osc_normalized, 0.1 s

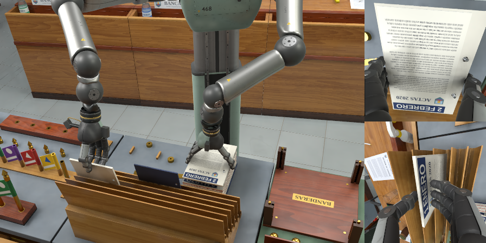R 639 -458 292, 29 -12 -95, -88 35 -31, 21, tips 0 -20 145, 23 19 147, 0 19 147, -23 19 147. L 463 -85 97, -2 -4 -100, 37 93 -4, 126, tips 0 84 140, 23 -80 143, 0 -80 143, -23 -80 144. Base. Camera 1560 -166 1165, -78 -1 -62, 4 100 -6

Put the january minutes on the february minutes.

[0.000, 0.000, 0.000, 0.000, 0.000, 0.000, 0.78, 0.000, 0.016, 0.000, 0.000, -0.016, 0.000, 0.000, -0.017, 0.000, 0.000, -0.016, 0.000, -0.003, -0.001, -0.032, 0.001, 0.001, 0.007, -1.00, 0.000, 0.014, -0.006, 0.000, -0.008, -0.005, 0.000, -0.009, -0.004, 0.000, -0.012, -0.004, 0.000, 0.000, 0.000]
